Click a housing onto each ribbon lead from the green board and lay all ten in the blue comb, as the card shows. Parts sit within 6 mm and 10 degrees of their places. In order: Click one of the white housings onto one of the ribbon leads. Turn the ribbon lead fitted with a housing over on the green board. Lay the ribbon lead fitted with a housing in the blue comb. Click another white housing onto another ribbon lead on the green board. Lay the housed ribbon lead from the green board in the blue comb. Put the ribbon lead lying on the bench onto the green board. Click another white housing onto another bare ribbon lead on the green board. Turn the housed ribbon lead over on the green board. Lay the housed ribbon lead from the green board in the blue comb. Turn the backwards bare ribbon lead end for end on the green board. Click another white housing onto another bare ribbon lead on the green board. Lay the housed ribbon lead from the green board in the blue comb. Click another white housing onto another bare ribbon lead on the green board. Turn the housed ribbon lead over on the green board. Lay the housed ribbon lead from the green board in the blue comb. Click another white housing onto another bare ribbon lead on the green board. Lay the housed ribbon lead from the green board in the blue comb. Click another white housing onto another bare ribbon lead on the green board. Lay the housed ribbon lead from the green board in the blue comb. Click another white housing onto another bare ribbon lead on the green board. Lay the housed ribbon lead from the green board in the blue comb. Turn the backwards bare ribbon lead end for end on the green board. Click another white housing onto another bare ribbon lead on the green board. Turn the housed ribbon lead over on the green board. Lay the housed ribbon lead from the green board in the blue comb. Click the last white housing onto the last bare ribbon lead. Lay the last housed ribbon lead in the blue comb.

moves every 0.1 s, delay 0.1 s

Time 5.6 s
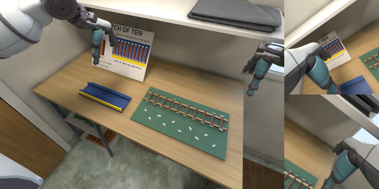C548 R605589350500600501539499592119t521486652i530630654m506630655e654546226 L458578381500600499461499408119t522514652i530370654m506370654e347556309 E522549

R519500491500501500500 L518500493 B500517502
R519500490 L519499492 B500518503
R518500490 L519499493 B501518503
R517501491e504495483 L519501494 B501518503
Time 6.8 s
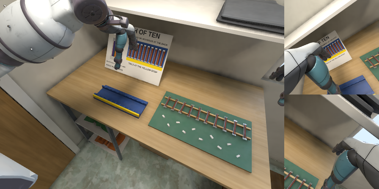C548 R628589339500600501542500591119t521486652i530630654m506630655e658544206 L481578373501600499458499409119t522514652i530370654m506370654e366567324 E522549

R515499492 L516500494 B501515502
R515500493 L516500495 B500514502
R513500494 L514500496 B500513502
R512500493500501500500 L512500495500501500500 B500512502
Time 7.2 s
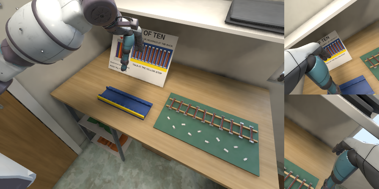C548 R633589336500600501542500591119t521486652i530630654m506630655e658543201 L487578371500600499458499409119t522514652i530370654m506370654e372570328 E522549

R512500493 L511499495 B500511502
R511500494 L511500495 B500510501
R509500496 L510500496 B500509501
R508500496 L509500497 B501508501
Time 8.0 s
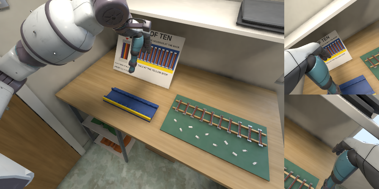C548 R640589332500600501542499591119t521486652i530630654m506630655e658543196 L494578368500600499458499409119t522514652i530370654m506370654e379572332 E522549

L502500499 B500502500
hold
L501500500
hold
hold
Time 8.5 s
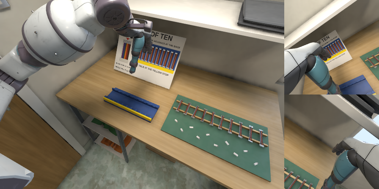C548 R641589332500600501542499591119t521486652i530630654m506630655e658543196 L494578368500600499458499409119t522514652i530370654m506370654e379573333 E522549

hold
E488498
E462495
E433490
E416488
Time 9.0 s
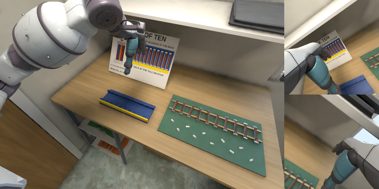C547 R628589348500600501532499595119t521486652i530630654m506630655e661543214 L478578367500600499468499405119t522514652i530370654m506370654e368573319 E516548

E422489
E447492
hold
hold
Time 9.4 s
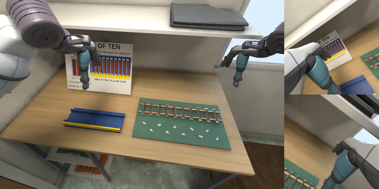C544 R592590378500600501506499600119t521486652i530630654m506630655e659544258 L443579357501600499494499400119t522514652i530370654m506370654e349574281 E501546

hold
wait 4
Ri498500500m500490500
Ri496500500m500463493
Ri493500499m501436468
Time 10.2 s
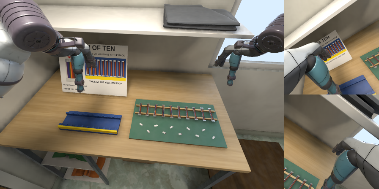C544 R591590379500600501505499600119t521486652i529630654m506624654e659544260 L442579356501600499495499400119t522514652i530370654m506370654e349574280 E500546

Ri494500499m502440450
Rm503465449
hold
hold
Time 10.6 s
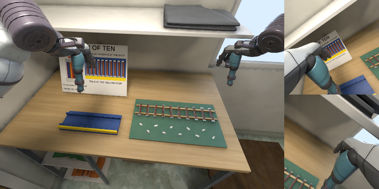C544 R591590379500600501505499600086t521486652i522629653m508555600e659544260 L442579356501600499495499400119t522514652i530370654m506370654e349574280 E500546

Rm500500497
Rm500500499
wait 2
Rt511507502i501504499m500500502
Rt549536500i504514495m499505525
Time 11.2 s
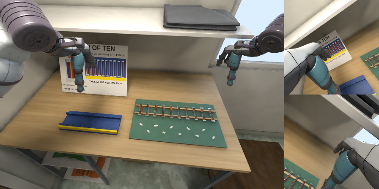C544 R591590379500600501505499600085t522486652i522630653m508554593e659544260 L442579356501600499495499400119t522514652i530370654m506370654e349574280 E500546

Rt572572482i509532482m497548559
Rt559601457i511537474m498613544
Rt508605442i511533473m499621507
Rt476574456i507520481m501580477
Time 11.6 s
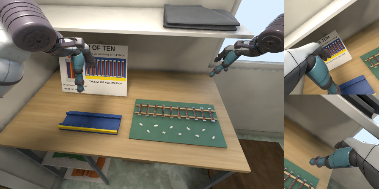C544 R591590379500600501505499600055t602573624i532663635m505634657e659544260 L442579356501600499495499400119t522514652i530370654m506370654e349574280 E500546

Rt478533479i504509490m501527482
Rt486509497i502500500m500501499
Rt493496508i502493506m500464520
Rt489486517i503478517m501396511
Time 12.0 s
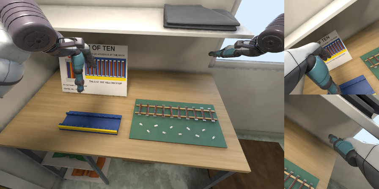C544 R591590379500600501505499600031t576625594i537672626m506680635e659544260 L442579356501600499495499400119t522514652i530370654m506370654e349574280 E500546

Rt481478520i503471520m501376459
Rt475477514m501414427
Rt479487506i501490504
Rt490492502i500496501
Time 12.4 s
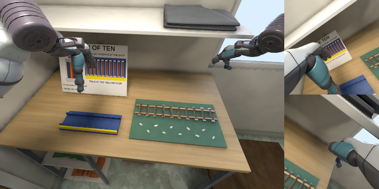C544 R591590379500600501505499600000t551602616i540638650m507550593e659544260 L442579356501600499495499400119t522514652i530370654m506370654e349574280 E500546

Rt496497501i500499499m500500493
Rt499499500i500502498
Rt500499501i501504497 Li499500500m500503500
Rt500499500i501504497 Li497500500m500524497
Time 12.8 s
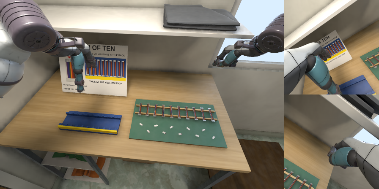C544 R591590379500600501505499600000t544597618i539632653m507549580e659544260 L442579356501600499495499400119t522514652i530370654m506370654e349574280 E500546

Rt500499499i501504497 Li494500500m501557479
Ri501504497 Li493500499m502567451
Ri501505497 Lm502546446
Ri500505497 Lm502518462
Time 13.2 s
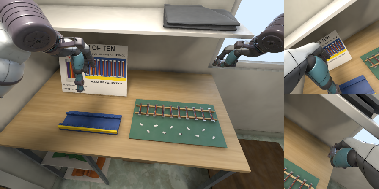C544 R591590379500600501505499600000t544595617i540631653m507549580e659544260 L442579356501600499495499400089t522514652i523373654m507437619e349574280 E500546

Ri500505497
Ri500505497 Lm500501495
Ri501505497 Lt500499500i500501500
Ri501505497 Lt500496501i500504500
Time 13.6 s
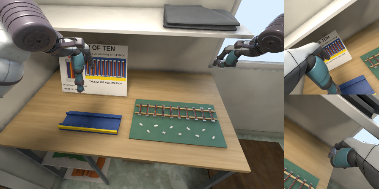C544 R591590379500600501505499600000t544595617i539631653m507549580e659544260 L442579356501600499495499400083t522514652i522375654m508446593e349574280 E500546

Ri501505497 Lt500493501i500507500
Ri501505497 Lt499491501i499506499
Ri501505497 Lt499490501i499507499
Ri501505497 Lt500490500i500507499
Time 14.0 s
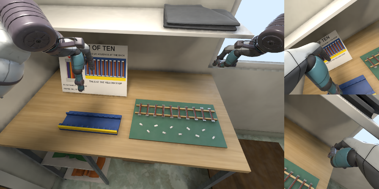C544 R591590379500600501505499600000t544595617i540631653m507549580e659544260 L442579356501600499495499400069t521505653i522385655m508446593e349574280 E500546

Ri501505497 Lt500489500i500509500
Ri500505497 Lt500490500i500510496
Ri500505497 Lt500491499i501510490
Ri500505497 Lt501491493i502510485
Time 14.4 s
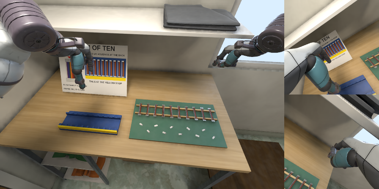C544 R591590379500600501505499600000t544595617i539631653m507549580e659544260 L442579356501600499495499400050t521492653i521398652m508446593e349574280 E500546

Ri501505497 Lt502490487i503509485
Ri501505497 Lt502490484i502509491
Ri501505497 Lt502494487i502509496
Ri501505497 Lt500493492i501509499
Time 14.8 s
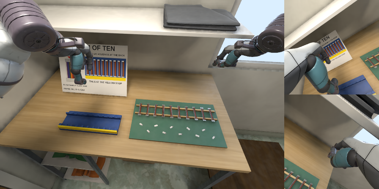C544 R591590379500600501505499600000t544595617i539632653m507549580e659544260 L442579356501600499495499400030t524479639i525411636m508446593e349574280 E500546

Ri501505497 Lt500492496
Ri501505497 Lt500490499i501505500
Ri501505497 Li500504500
Ri501505497 Lt500493500
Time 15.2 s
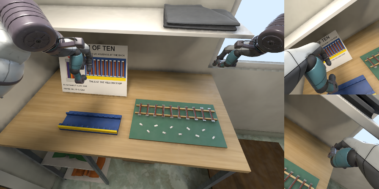C544 R591590379500600501505499600000t544595617i540632653m507549580e659544260 L442579356501600499495499400016t524469633i526419635m508446593e349574280 E500546

Ri500505497 Lt500499500i500501500
Ri500504497 Lt500499500
Ri500504497 Lt500498500
Ri501505497 Lt500500499i500502499m500500499
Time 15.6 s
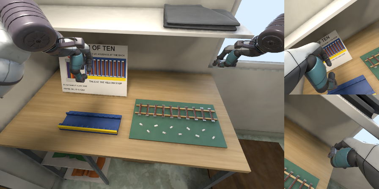C544 R591590379500600501505499600000t544595617i539631653m507549580e659544260 L442579356501600499495499400011t524464634i526421635m508446593e349574280 E500546

Ri501505497 Li500501500m501500500
Ri501505497 Lt500500499
Ri501505497 Lt500497499i500502499m500500499
Ri501505497 Lt501495499i501504498m500501496
Ri501505497 Lt500499501i500499500m499500500
Ri501505497 Lm500500502
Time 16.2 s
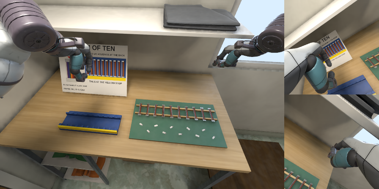C544 R591590379500600501505499600000t544595617i540631653m507549580e659544260 L442579356501600499495499400006t524462632i527424634m509446590e349574280 E500546

Ri500505497
Ri500505497
R498503500500499499500i501505497
R492511501502495497500i501505497
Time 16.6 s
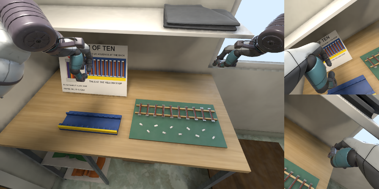C544 R591590379500600501504499600000t544595617i539631653m507549580e659544260 L442579356501600499495499400009t524463633i526421635m509446593e349574280 E500546

R481525501505488494500i501505497
R468539499507480491500i501505497e497508506
R455550494509474488500i501505497e495509510
R445555487511468487500i501504497e494512511
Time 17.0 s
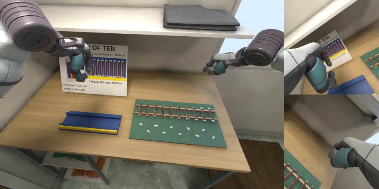C544 R579604379511599511479492597000t544595617i540632653m507549580e657547263 L442579356501600499495499400009t524463633i526421635m509446593e349574280 E500546

R436558477512464488500i500504497e493517510
R434554469513463490500i500505497e494517508
R437547462511465493500i500505497e494516507
R446538462509470495500i501505497e495515505
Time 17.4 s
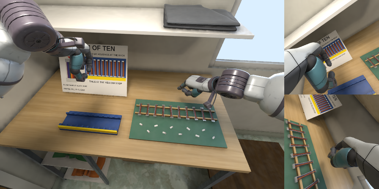C544 R554626369516593534434485573000t544595617i539631653m507549580e654554267 L442579356501600499495499400009t524463633i526421635m509446593e349574280 E500546

R459526469507477497500i501505497e497509503
R476515480504486499500i501505497
R491506491i501505497
R499501498500498501500i501505497
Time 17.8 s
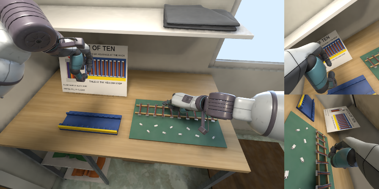C544 R542634361511590543419483556000t544595617i539631653m507549580e653557268 L442580356501600499495499400009t524463633i526421635m509446593e349574280 E500546

Ri501505497
Ri501505497
Ri500505497
Ri500505497 L501501500500501500500
Ri500505497 L504503499499503501500
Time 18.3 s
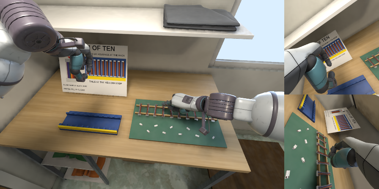C544 R542634361510590543418483555000t544595617i539631653m507549580e654557268 L442580356501600499495499400009t524463633i526421635m509446593e349574280 E500546

Ri501505497 L507507498497507502500
Ri501505497 L511510498496510503500e503498506
Ri501504497 L514513497495513503500e503497507
Ri501504497 L517516496494517503500e504496508
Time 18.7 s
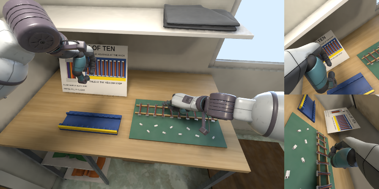C544 R542634361510590543418483555000t544595617i539632653m507549580e654557268 L445583355497600496485495401009t524463633i526421635m509446593e350573282 E500546

Ri501505497 L520519494493520503500e506497509
Ri501505497 L522520493493523504500e507496510
Ri501505497 L524523492492525503500e508496512
Ri500505497 L526524491492527503500e508495513
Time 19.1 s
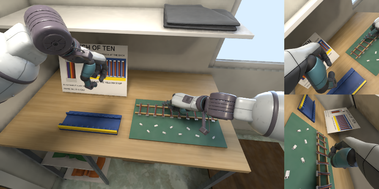C544 R542633361510590543418483555000t544595617i540631653m507549580e654557268 L453591352489599488457484411009t524463633i526421635m509446593e353572286 E500546

Ri500505497 L527525490492529502500e508494514
Ri500505497 L527524489493531500500e509492514
Ri501505497 L526526488492532499500e509493514
Ri501505497 L526525488493532498500e510492514
